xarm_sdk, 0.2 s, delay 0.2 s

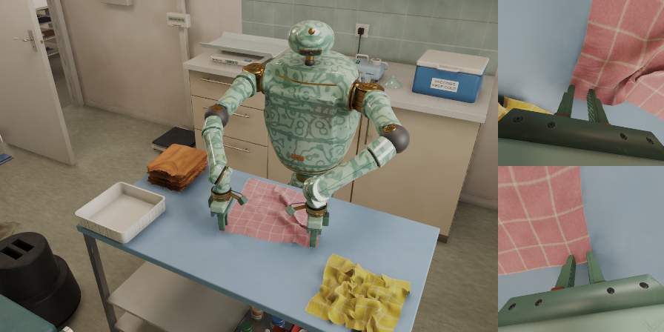R 612 -79 13, 0 1 -100, 97 25 0, 22. L 538 233 13, 0 0 -100, -94 -33 0, 24. Base. Camera 1613 610 1001, -74 -43 -52, -49 87 -2
right.set_servo_cartesian([612.3, -78.7, 13.3, 179.8, -0.3, 104.4])
right.set_gripper_position(167)
left.set_servo_cartesian([538.1, 233.5, 13.3, 179.8, 0.0, -70.9])
left.set_gripper_position(187)
base.move(0.0, 0.0, 0.0)

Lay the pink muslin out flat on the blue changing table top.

right.set_servo_cartesian([615.3, -89.6, 10.7, 179.7, 0.0, 102.1])
right.set_gripper_position(190)
left.set_servo_cartesian([552.8, 224.6, 11.7, 179.8, -0.1, -73.5])
base.move(0.0, -0.2, 0.0)
